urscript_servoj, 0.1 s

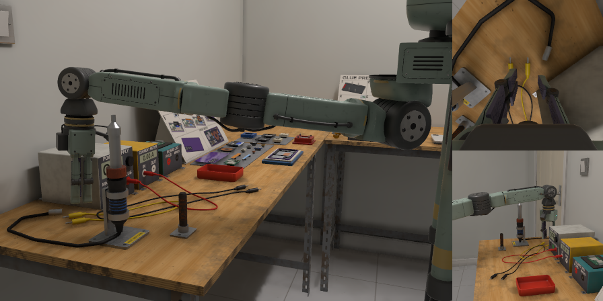R joints -44 98 91 31 -92 -93 -42, 860 347 820, 4 6 -100, 82 -58 0, 40. Torso joints 556. Base. Camera 156 1048 1121, 42 -88 -21, -90 -43 0
servoj([-0.7598, 1.7053, 1.5797, 0.5358, -1.5974, -1.6281, -0.7311])
rq_move(171)
set_torso([0.556])
set_base([0.000, 0.000, 0.0000])

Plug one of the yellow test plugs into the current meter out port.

servoj([-0.7269, 1.6971, 1.5789, 0.4651, -1.5999, -1.6393, -0.6937])
rq_move(203)
set_base([0.000, 0.000, 0.0001])
